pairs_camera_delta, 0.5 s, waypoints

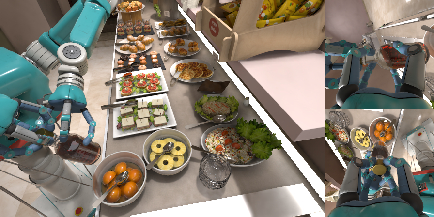R -235 55 336, 31 45 84, -84 -27 46, 22, tips 0 -19 122, 18 0 122, 0 17 121, -18 0 122. L -219 70 380, 8 93 -36, -45 36 82, 54, tips 0 46 123, 23 0 120, 0 -22 120, -44 0 123. Camera 619, -5 -71 -70

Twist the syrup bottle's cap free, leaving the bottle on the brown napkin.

R: position x=-1 y=+0 z=+0 rotation rx=-15.9 ry=-23.0 rz=-43.0 grip=-14 thumb thumb_x=+0 thumb_y=+28 thumb_z=-19 index index_x=-38 index_y=+0 index_z=-32 middle middle_x=+0 middle_y=-36 middle_z=-30 ring ring_x=+37 ring_y=+0 ring_z=-31 | L: position x=+2 y=+0 z=+2 rotation rx=+1.3 ry=+1.9 rz=+4.2 grip=-14 thumb thumb_x=+0 thumb_y=-38 thumb_z=-13 index index_x=-22 index_y=+7 index_z=-11 middle middle_x=-10 middle_y=+24 middle_z=-15 ring ring_x=+50 ring_y=+6 ring_z=-25
